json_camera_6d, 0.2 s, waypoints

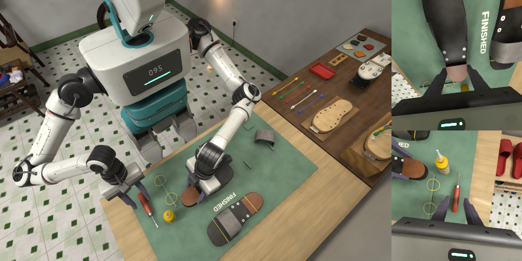R -205 261 690, 22 71 67, -81 51 -27, 44. L -4 239 718, -18 65 74, 57 68 -46, 64. Base. Camera 781, -5 -53 -85
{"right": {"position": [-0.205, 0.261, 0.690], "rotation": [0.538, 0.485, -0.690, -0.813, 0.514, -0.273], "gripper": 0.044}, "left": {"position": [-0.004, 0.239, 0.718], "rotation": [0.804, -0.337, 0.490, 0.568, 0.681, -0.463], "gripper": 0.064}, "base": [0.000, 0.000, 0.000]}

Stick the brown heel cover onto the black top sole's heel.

{"right": {"position": [-0.205, 0.261, 0.690], "rotation": [0.538, 0.484, -0.690, -0.813, 0.514, -0.273], "gripper": 0.044}, "left": {"position": [-0.004, 0.244, 0.726], "rotation": [0.802, -0.336, 0.494, 0.570, 0.679, -0.463], "gripper": 0.058}, "base": [0.000, 0.000, 0.000]}
